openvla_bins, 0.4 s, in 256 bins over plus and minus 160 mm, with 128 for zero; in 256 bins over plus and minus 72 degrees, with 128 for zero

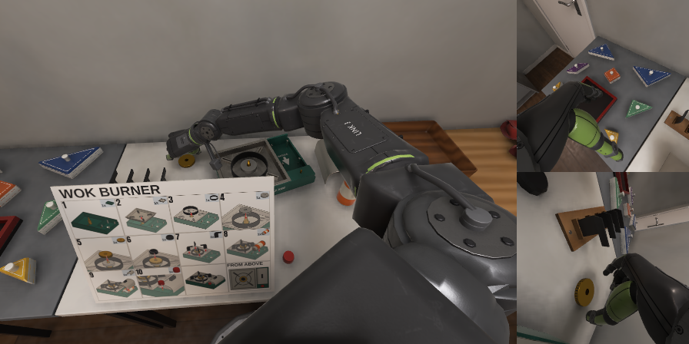R -250 -57 770, -19 14 97, -94 25 -22, 49, tips 15 3 124, 15 91 125, 6 44 74, -10 40 66, -21 39 59. L -614 23 358, 35 41 84, 88 15 -44, 96, tips 15 12 123, 21 -106 124, 4 -106 125, -13 -107 122, -28 -104 102. Base. Head -36 51. Camera 615, 0 -63 -78

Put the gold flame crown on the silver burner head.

125 136 149 128 128 128 132 128 128 128 128 128 128 128 128 128 128 128 128 128 128 128 128 128 128 128 128 128 255 128 128 128 128 128 128 128 128 128 128 128 128 128 128 128 128 128 128 128 128
